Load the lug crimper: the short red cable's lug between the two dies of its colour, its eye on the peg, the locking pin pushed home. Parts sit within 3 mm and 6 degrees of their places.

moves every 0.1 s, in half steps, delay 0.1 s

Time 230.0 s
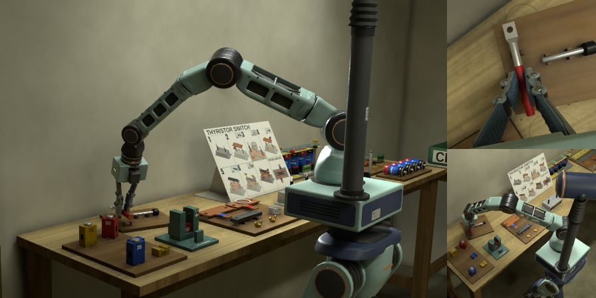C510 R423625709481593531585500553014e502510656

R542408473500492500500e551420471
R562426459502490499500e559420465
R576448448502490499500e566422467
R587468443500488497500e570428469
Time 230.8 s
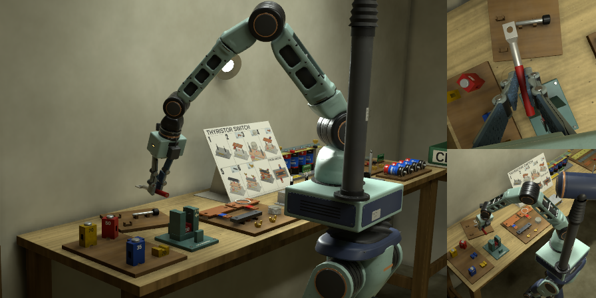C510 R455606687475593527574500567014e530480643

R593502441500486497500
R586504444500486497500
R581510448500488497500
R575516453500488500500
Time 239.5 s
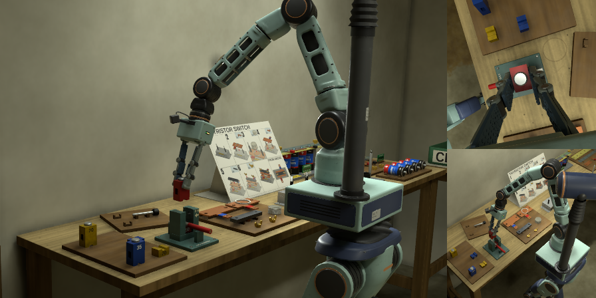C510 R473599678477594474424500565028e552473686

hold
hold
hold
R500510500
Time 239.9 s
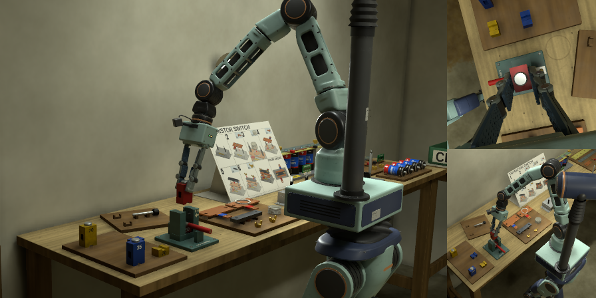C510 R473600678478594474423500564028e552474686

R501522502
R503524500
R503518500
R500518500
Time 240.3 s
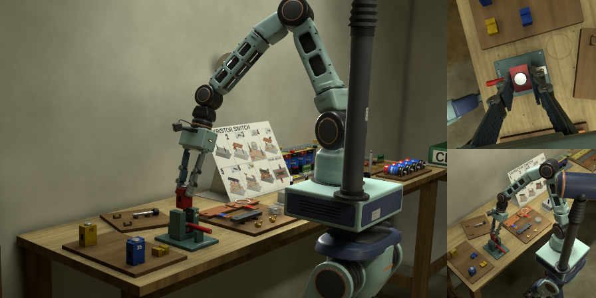C510 R474604678478594474423500564028e550476689

R500524500
R500534500
R500540500
R500532500
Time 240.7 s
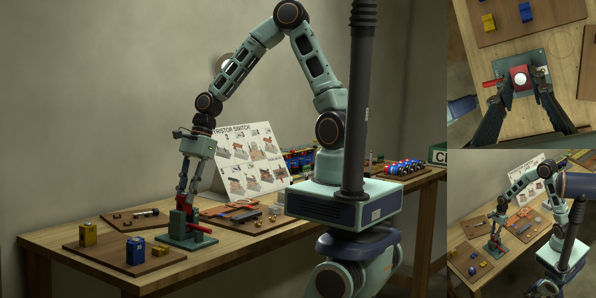C510 R474610678478594474423500564028e547478691

R500522500
R500508500
hold
hold
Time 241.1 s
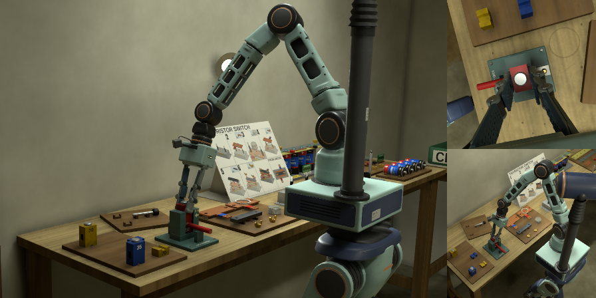C510 R473616678478594474423500564028e544481694

R500502500500500500513
hold
hold
hold
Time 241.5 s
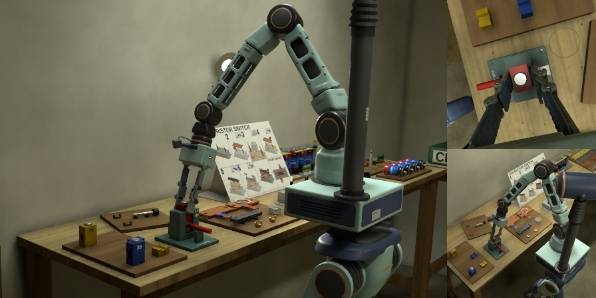C510 R473616678478594474423500564041e544481694

hold
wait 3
R505482506
R508462514
R507446532500504500500
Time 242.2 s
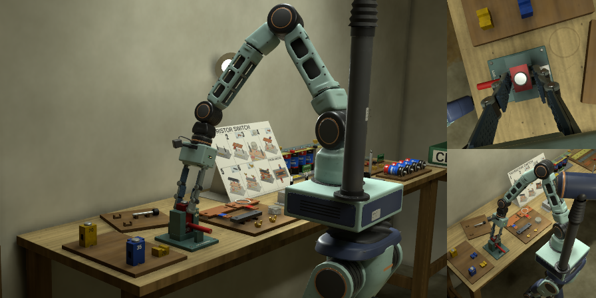C510 R474613679478594474423500564041e547479693

R500444556500508500495
R486458579501512502500
R475480592501514502500
R469494600501516502500
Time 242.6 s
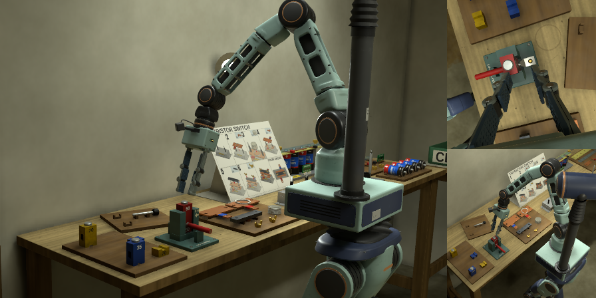C510 R473603692475594476428498569036e552477694

R467504598501516502500
R465510598504518502500
R463516597504518502500
R462522588502516503500
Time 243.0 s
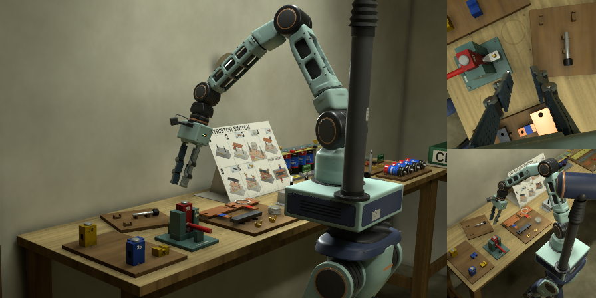C510 R466604714472594481437497578036e548484702

R461530581502514503500
R462542565504512502500
R462552552503512500500
R463560534501508502500
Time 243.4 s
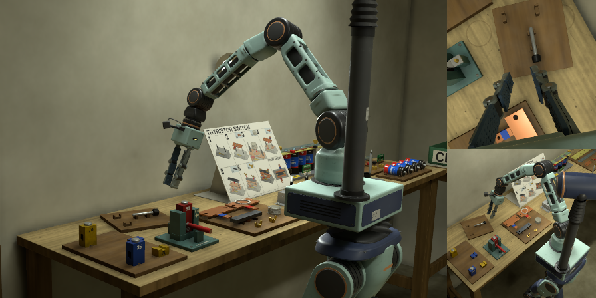C510 R458612730469594485445495583036e540494710

R469564519501506502500
R477554503
R485540497
R492522496
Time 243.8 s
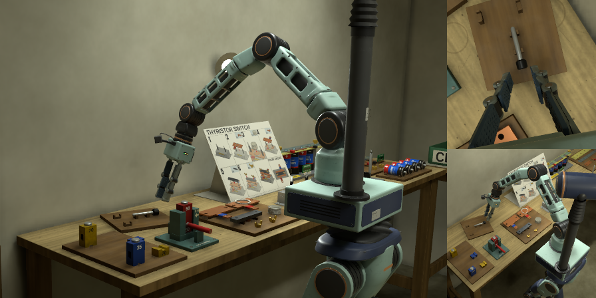C510 R452623734469594486448496585036e535502713

hold
hold
hold
R497510500
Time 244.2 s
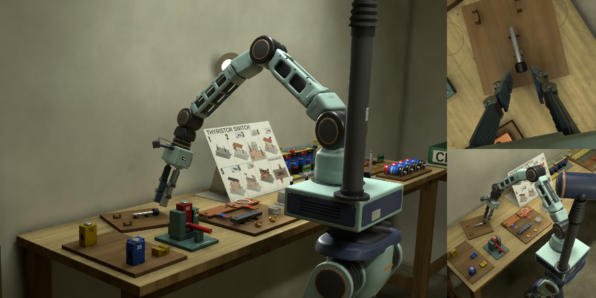C510 R451626733468594486448495585036e534503714

R494522499
R490528497
R490526497501500502500
R492524496
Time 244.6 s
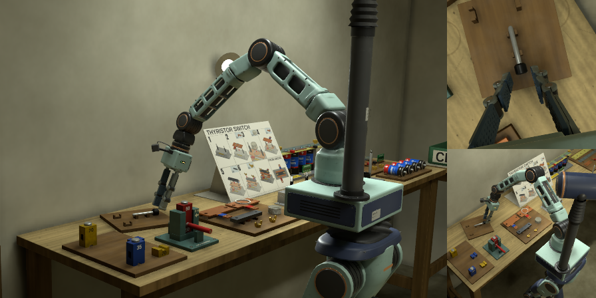C510 R449631733468594486448495585036e532507715

R495520496
R496512498
hold
hold
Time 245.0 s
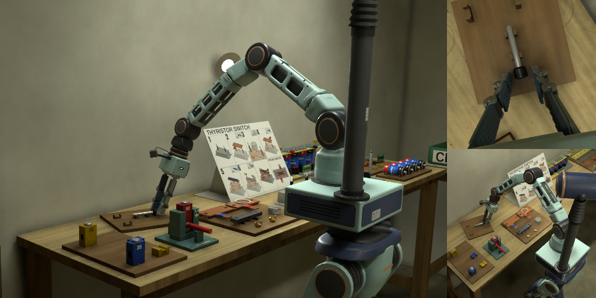C510 R448634732468594487448494585036e530509715

R500500500500500500464
hold
hold
hold
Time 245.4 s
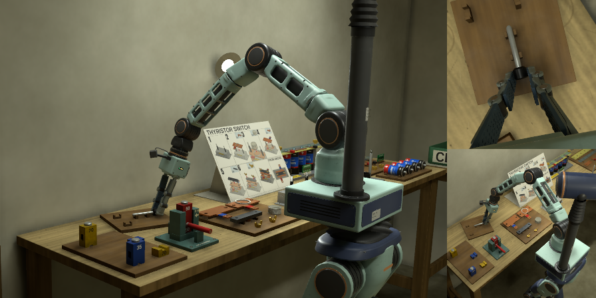C510 R448634732468594487448494585023e530509715

hold
hold
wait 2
R500482500e499486488
R500460500e505472484
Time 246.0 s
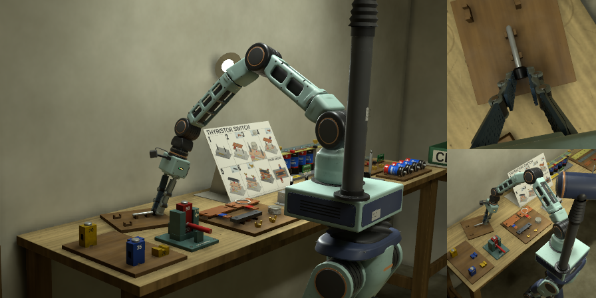C510 R449634732468594487448494585023e530508714

R503434498
R509418495500498500500
R518408491500496500500
R532410483499494498500
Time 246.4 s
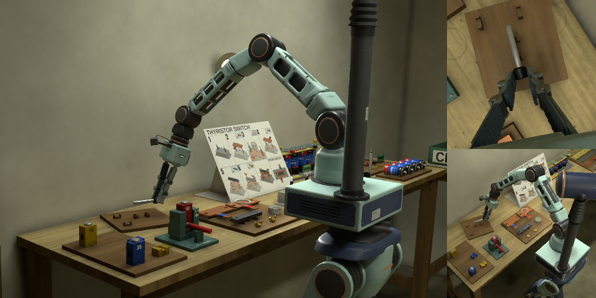C510 R450619732468594487447494585023e536497709

R548420473499490498500
R563436467500488500500
R575456460498486501500
R586470454498484501500
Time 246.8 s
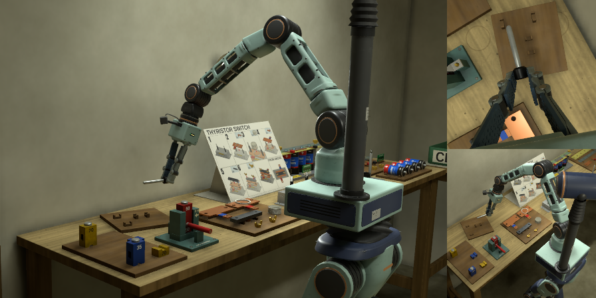C510 R461602725469594485441493581023e549483703

R587488453499482498500
R586500451499482498500
R583512454499484498500
R580522456499484498500
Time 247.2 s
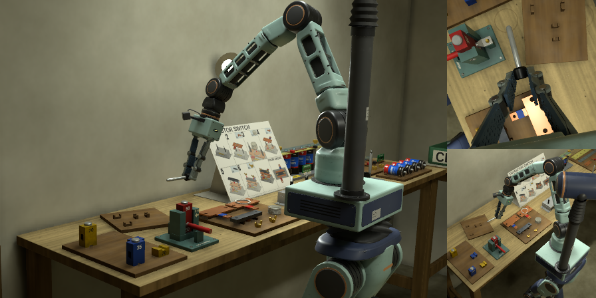C510 R478600716470594482433493574023e558477698

R569534462497486500500
R560546466498488501500
R544556476500492500500
R531560484500494500500
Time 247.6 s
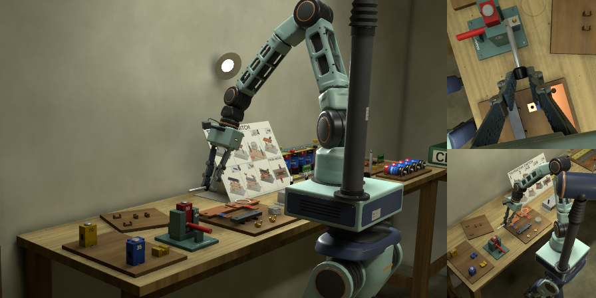C510 R494609707472593478425493566023e565476699

R514554492
R506542498
R502522499
R500506500
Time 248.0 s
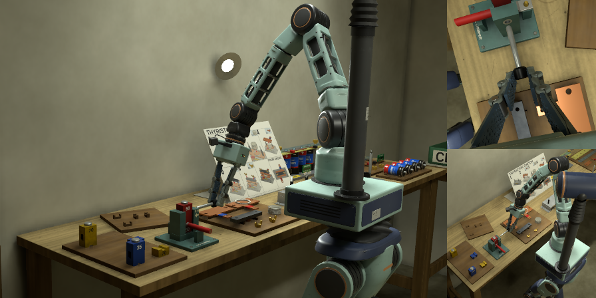C510 R497619705472593477424493565023e563481706

hold
hold
R494500495
R489502486500500497500
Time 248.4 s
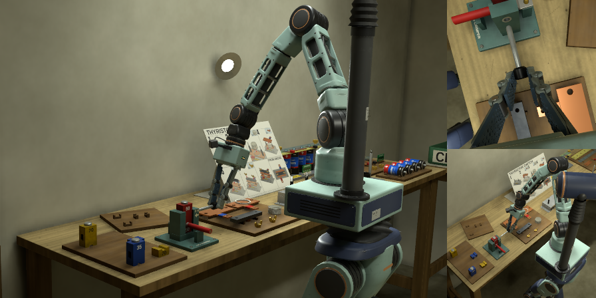C510 R497620705473594478424493565023e563481706

R487502483
R486500485500500500500
R487500483
R482500476
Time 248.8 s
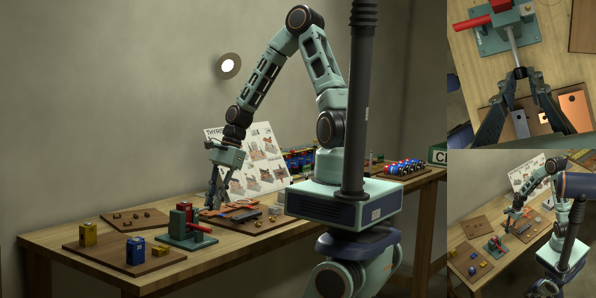C510 R494620702473594478424494565023e559480704

R473500465
R465500458
R464502457
R465502458
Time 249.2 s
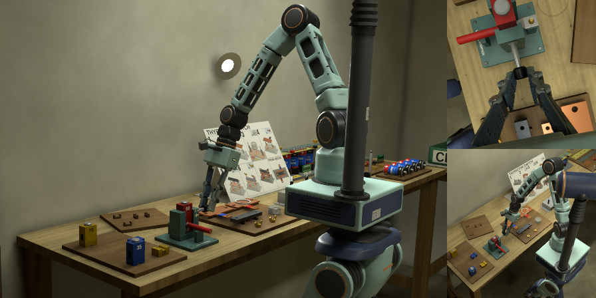C510 R489620696474594478424494565023e556480702

R469502460
R473500465
R477500470
R482502476
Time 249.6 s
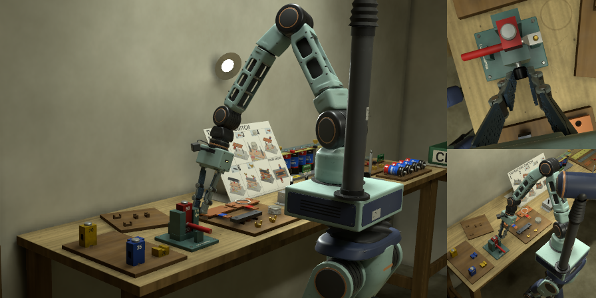C510 R484620689474594479424494565023e550480699

R487502483
hold
hold
R496500495
R502500499
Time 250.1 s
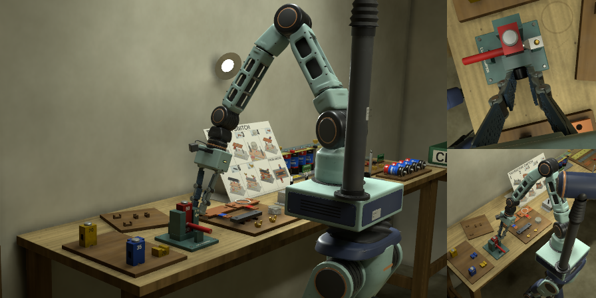C510 R483620689474594479424494565023e550480698

R503500500
hold
hold
R503500500500500500513
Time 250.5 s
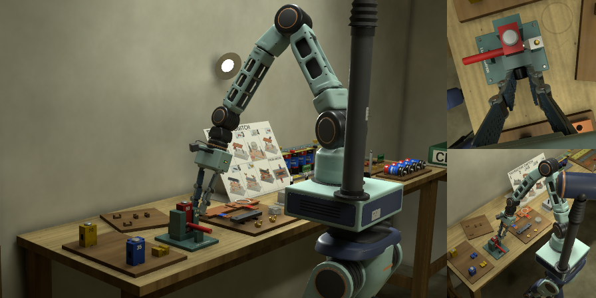C510 R483620689473594478424493565023e550481699

hold
hold
R498500501
R500492503500500500540
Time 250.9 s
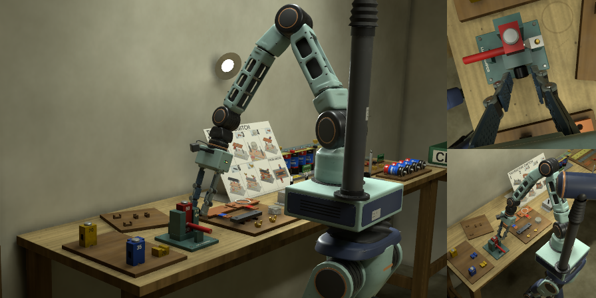C510 R484620689473594478424493565036e550481699

R504474505500500500540
R508450507500500500540e527472466
R510430510500500500540e539462452
R509418511500500500533e547462446
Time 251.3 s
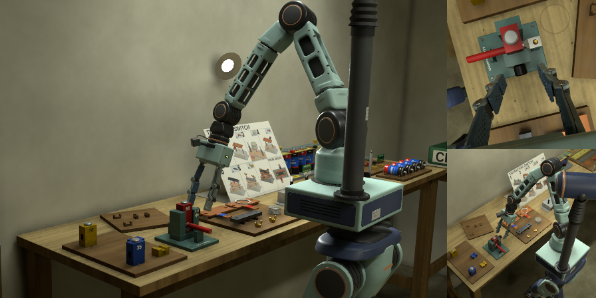C510 R484614690473594478424493565067e554477696

R510414513
R509426511
R505446506
R501468504
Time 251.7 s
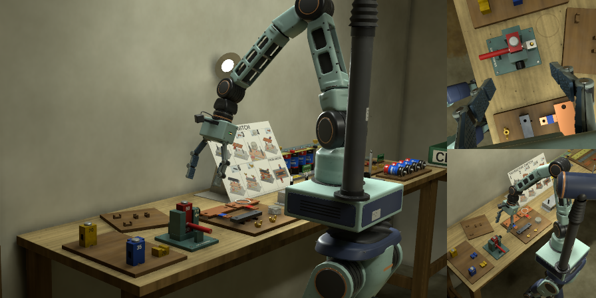C510 R487595693473594478424493565100e565468682

hold
R500498500
R500500500
hold
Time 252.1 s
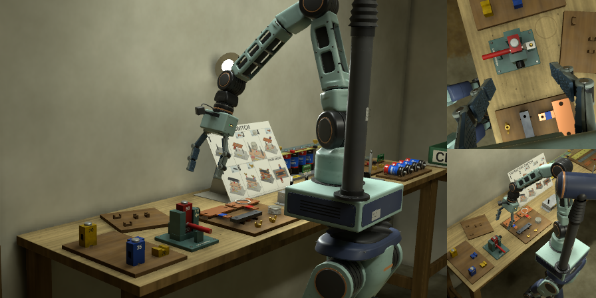C510 R487592693473594478424493565100e566468681

hold
hold
hold
hold
